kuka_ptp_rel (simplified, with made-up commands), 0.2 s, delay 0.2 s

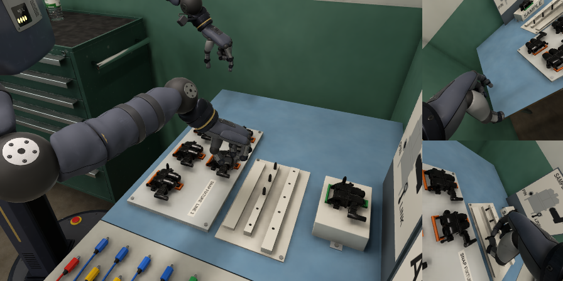R joints 47 38 -68 98 22 -65 46, 585 -169 67, 8 -16 -98, 97 22 4, 0, tips 17 37 106, 19 54 108, 7 45 63, -10 42 56, -22 42 51. L joints 86 63 -110 98 70 -31 22, 567 298 122, 1 0 -100, -91 42 -1, 45, tips 15 -6 124, 15 -87 125, 6 -44 74, -10 -40 66, -22 -39 60. Torso joints 769. Base. Camera 533 -741 552, 0 81 -59, 100 -1 -2

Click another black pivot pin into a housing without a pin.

R: PTP_REL {A1 -1.39, A2 -4.95, A3 -1.24, A4 2.08, A5 -4.05, A6 -5.71, A7 3.17}
L: GRIP(44.5)
